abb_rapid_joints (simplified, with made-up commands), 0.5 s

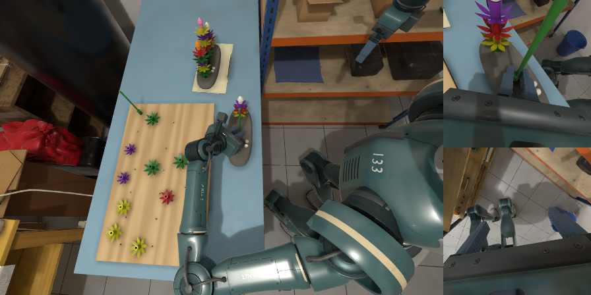R joints -8 121 35 125 -51 91 -133, 307 -282 200, 0 0 -100, 0 -100 0, 110. L joints 70 62 -73 109 -61 57 -53, 436 138 46, 4 -76 -64, -100 -6 1, 14. Torso joints 230. Base. Camera 234 335 681, 30 -17 -94, -68 -73 -9
T_ROB_R: MoveAbsJ [-8.0,120.9,34.8,124.5,-51.0,90.9,-133.3], v10, fine, tool0;
T_ROB_R: g_MoveTo 110.0;
T_ROB_L: MoveAbsJ [69.8,62.5,-73.3,109.1,-61.5,56.7,-52.6], v10, fine, tool0;
T_ROB_L: g_MoveTo 13.8;
Set_torso [230.4];
Set_base [0.0,0.0,0.0];

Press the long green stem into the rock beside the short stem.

T_ROB_R: MoveAbsJ [-8.0,120.9,34.7,124.6,-51.1,90.9,-133.2], v10, fine, tool0;
T_ROB_L: MoveAbsJ [69.8,62.5,-73.2,108.8,-61.2,56.8,-52.8], v10, fine, tool0;
T_ROB_L: g_MoveTo 29.8;
Set_base [-0.2,0.1,0.0];
